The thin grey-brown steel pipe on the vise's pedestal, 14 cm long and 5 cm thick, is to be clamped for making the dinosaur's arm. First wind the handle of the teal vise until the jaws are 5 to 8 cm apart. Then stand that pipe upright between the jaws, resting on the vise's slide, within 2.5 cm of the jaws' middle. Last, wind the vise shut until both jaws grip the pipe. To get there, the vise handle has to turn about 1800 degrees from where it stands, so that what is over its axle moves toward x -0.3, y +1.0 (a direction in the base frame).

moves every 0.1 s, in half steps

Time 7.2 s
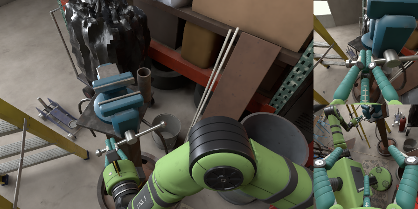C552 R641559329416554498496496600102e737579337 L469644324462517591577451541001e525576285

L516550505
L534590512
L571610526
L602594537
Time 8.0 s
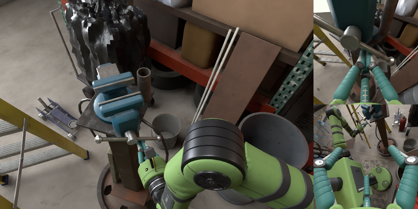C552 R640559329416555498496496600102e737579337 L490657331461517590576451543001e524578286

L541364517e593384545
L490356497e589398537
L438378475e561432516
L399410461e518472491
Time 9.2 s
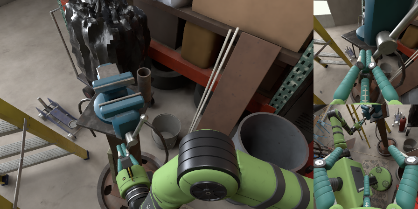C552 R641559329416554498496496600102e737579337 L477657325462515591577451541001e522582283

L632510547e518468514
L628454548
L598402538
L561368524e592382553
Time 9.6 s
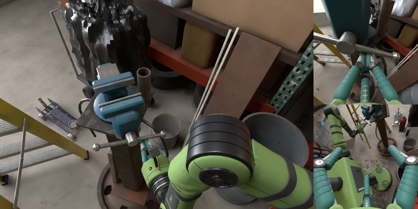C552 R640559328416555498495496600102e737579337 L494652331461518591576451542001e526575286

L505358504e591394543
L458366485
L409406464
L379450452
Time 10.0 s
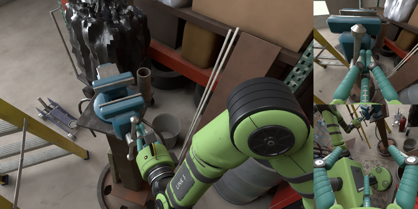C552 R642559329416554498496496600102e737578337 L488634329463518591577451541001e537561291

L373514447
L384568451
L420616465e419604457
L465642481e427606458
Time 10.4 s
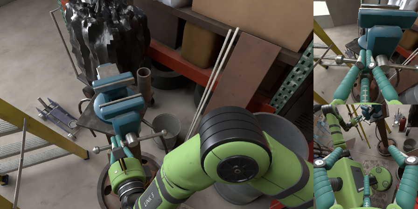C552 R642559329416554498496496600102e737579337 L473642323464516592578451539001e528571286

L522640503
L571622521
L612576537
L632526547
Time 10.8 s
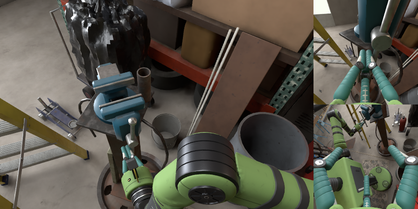C552 R641559328416555498496496600102e737578337 L481658325461516591577451541001e521582282

L631468548
L613416542e565406548
L571378526e588388556
L526358510e596388542
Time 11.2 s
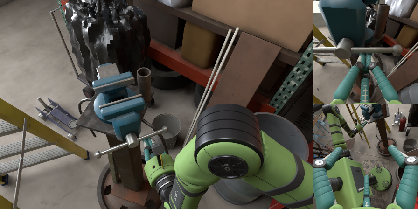C552 R640559329416555498496496600102e737579337 L495648330461519590576451543001e528571288

L482372493
L458392485e553444512
L458432482e523476507
L466464486
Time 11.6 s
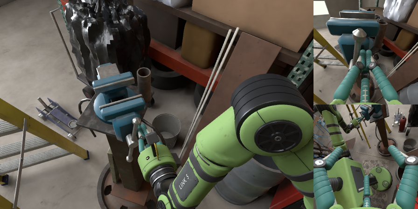C552 R642559329416554498496496600102e737579337 L491633329463518591577451541001e538560292

hold
hold
hold
hold
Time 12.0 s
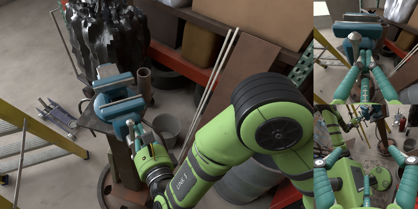C552 R641559329416554498496496600102e737578337 L489632328462517591577451541001e539560292

L511494489
L523488477497500500510
L539470475490500503505
L551448484482500506507
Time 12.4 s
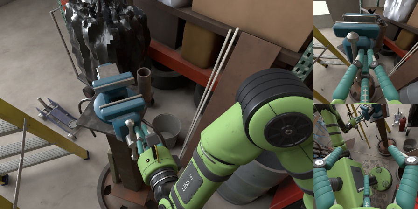C552 R641559329416555498496496600102e737579337 L493629325462519591577452542004e541558293

L561422504471500512500
L565404528462498517516
L562402554455498520500e712442572
L553416572450498523518
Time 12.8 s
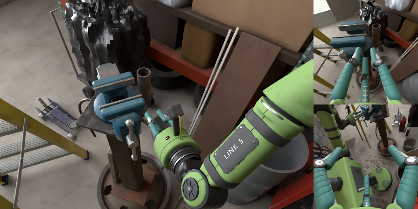C552 R641559329416555498496496600102e737578337 L502616329460534585580468550027e564548302

L538444595447498523500
L522474614447498523524
L509502632449498522500e631564588
L500520644450498523524e604576582
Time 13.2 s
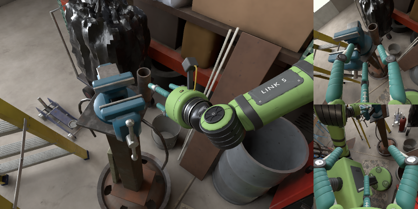C552 R641559329416554498496496600102e737578337 L505611346454551573582492557061e591551315

L498530648450498523500e574568564
L497532646448498525518e547552545
L491536636448498525500e522548541
L482540620450498523500
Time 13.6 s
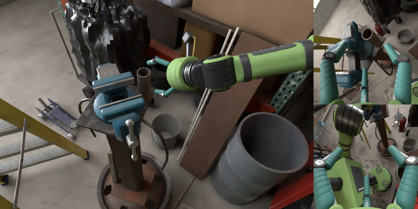C552 R641559329416554498496496600102e737579337 L504617368447564556581518556086e600560324

L471542593456498521500
L464544568463498518500
L471534540474498512500
hold
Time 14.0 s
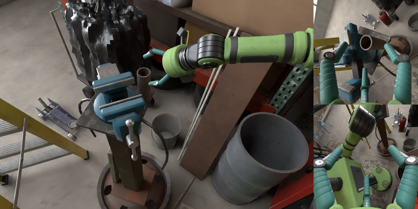C552 R641559329416555498496496600102e737578337 L499623379441568543578535552086e599570332

hold
hold
hold
hold
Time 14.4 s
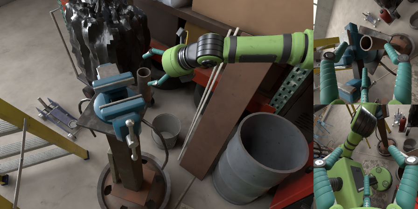C552 R641559329416554498496496600102e737579337 L499623379440568542578537551086e598572333

L486514511
L473528521
L460544531
L451554535500500500496
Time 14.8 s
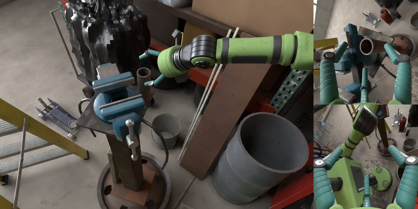C552 R641559329416554498496496600102e737579337 L496626381440569541578537551086e595574334

L450556536
L453554534500500500493
L464544528
L473534521
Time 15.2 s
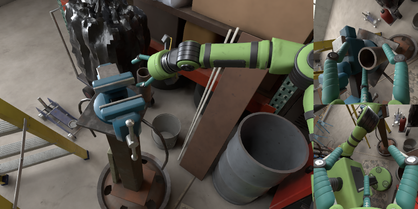C552 R641559329416554498496496600102e737579337 L488635387440569541578537551079e586580337

L483520513
hold
hold
hold
hold
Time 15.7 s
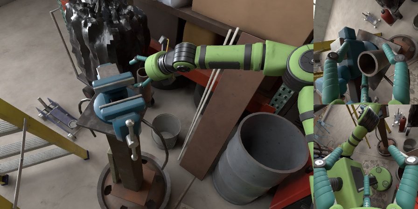C552 R641559329416554498496496600102e737579337 L486637388440569541578536551079e584582338

L500500500501500502460
hold
hold
hold
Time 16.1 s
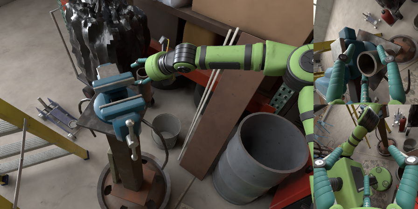C552 R641559329416554498496496600102e737579337 L487637388440568542577537552055e584582338

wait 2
L499498498
L499484498
L499464498
L500432500
L503398500
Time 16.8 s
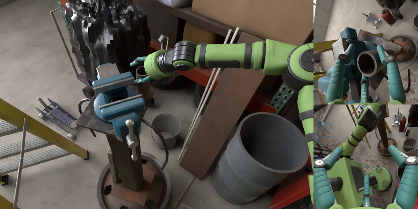C552 R640559329416555498496496600102e737579337 L486634388440568541577537552055e584581338

L506368498
L506348495
L504340495500500500500
L501340494500502500500
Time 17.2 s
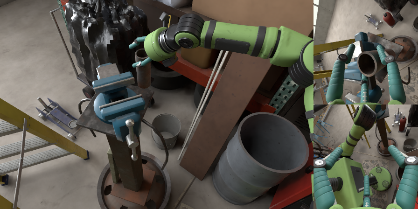C552 R641559329416554498495496600102e737578337 L487614388440568542578536551055e585575335

L495346486500504500500
L488354474500508500500
L478372451501514502500
L470392432501518502500e458432442
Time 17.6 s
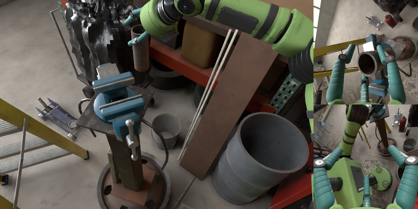C552 R641559329416555498496496600102e737579337 L485592386442569543579536549055e580568330

L460426412501522502500
L453456400502526499500
L448482391500526500500
L447498389500528500500
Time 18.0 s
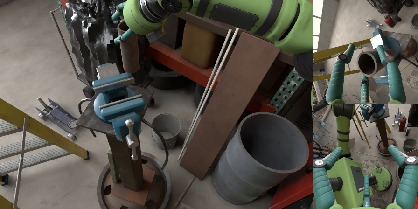C552 R641559329416554498495496600102e737579337 L478583372448569551585536539055e573558320

L453504400500524500500
L461506414500520500500
L476504443500514500500
L490500467
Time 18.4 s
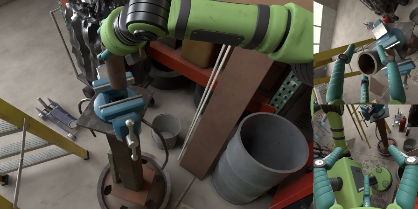C552 R640559329416555498495496600102e737579337 L471585358454568556589536528055e566553311

hold
hold
hold
hold
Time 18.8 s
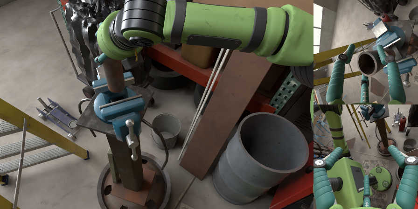C552 R641559329416555498496496600102e737579337 L471585356455569557589537527055e565552310

hold
hold
L504494495
L505492496
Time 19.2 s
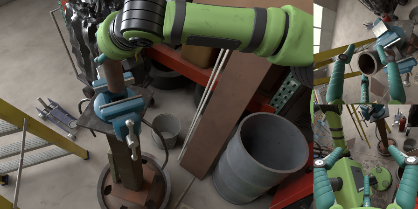C552 R641559329416555498496496600102e737579337 L470585356455568557589536527055e565552310

hold
L505492496
hold
hold
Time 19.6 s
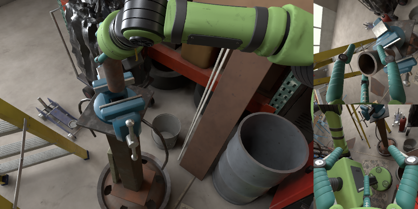C552 R641559329416555498496496600102e737579337 L471584356454568557589537527055e565552310

hold
hold
L505514496
L505532496
L506556495
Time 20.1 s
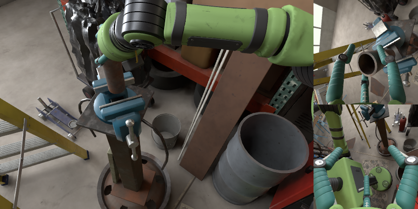C552 R641559329416555498496496600102e737579337 L471586356454568557589537527055e566552310

L505574494
L507586492
L507590490
L507584490
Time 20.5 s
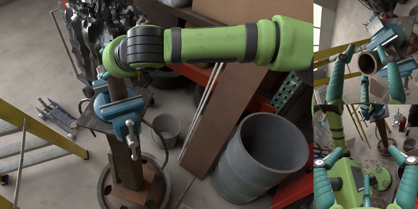C552 R641559329416555498496496600102e737579337 L471599355454568557589537527055e566553311

L505572491
L505552494
L505534496
L505518496
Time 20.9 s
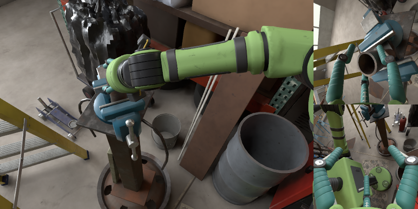C552 R641559329416555498496496600102e737579337 L471609354454568557589537527055e565554312

hold
hold
hold
hold
hold
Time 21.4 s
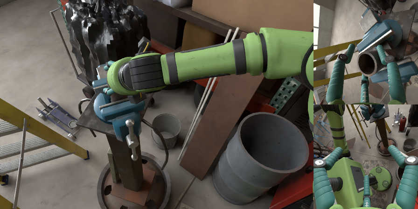C552 R641559329416555498496496600102e737579337 L472610354454568557589537527055e565554312

hold
hold
L502498499500500500526
hold
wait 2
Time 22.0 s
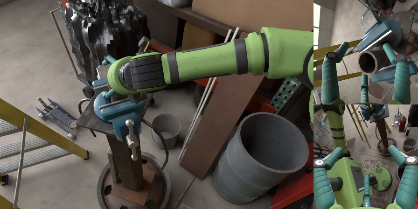C552 R641559329416554498496496600102e737579337 L472609354454568557589537527082e565554312

L500504500
hold
L505494494
L517476479
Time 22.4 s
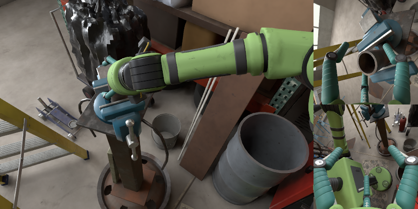C552 R641559329416554498496496600102e737579337 L472610354454568557589537527082e565554312

L526460455505498496495
L531450428512498493500e524454443
L526454399522494486482
L513466376536492478500e488456413
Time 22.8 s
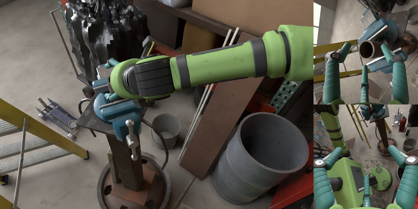C552 R641559329416554498495496600102e737579337 L476603346455567560589533530066e569548305

L501486360547490469484e466474423
L493506356554488466500e441492437
L487534366559486465470e419512451
L486564384560486464500e398534465
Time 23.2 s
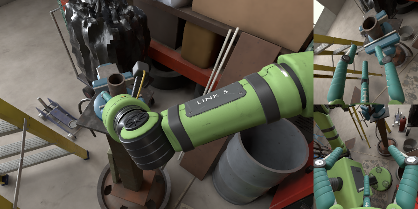C552 R641559328416554498495496600102e737579337 L476603324462556573591509541039e562545294

L488594409560486464460e380558476
L490616432560486464500e371582486
L494626456559484465500e375592482
L502628483559484465500e387590468
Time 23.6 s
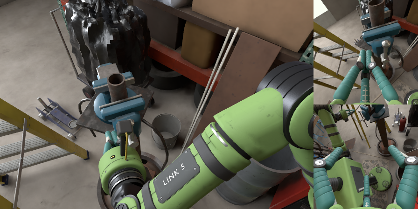C552 R641559329416554498496496600102e737579337 L475618312465537586586478545001e544555291

L507612512554486468500e408576460
L508588537543488474500e433562469
L505556552531492481500e460546498
L500528558e483530521
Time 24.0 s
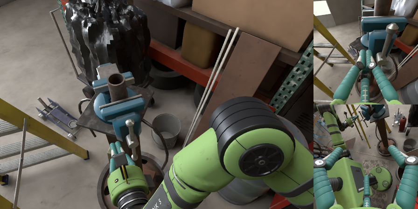C552 R641559328416555498496496600102e737579337 L476633315463520591578454542001e532566286

L496510551508498494500e498514527
L496502534
L498500517
hold
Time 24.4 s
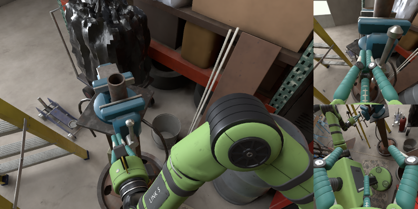C552 R641559329416554498496496600102e737579337 L475635322463518591577451541001e531567289

hold
hold
hold
hold
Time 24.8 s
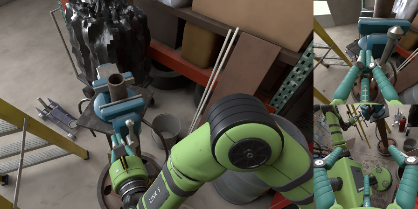C552 R641559329416554498496496600102e737579337 L475635322463517591577450541001e532567289

L498500501
L497502502
L497502502
hold
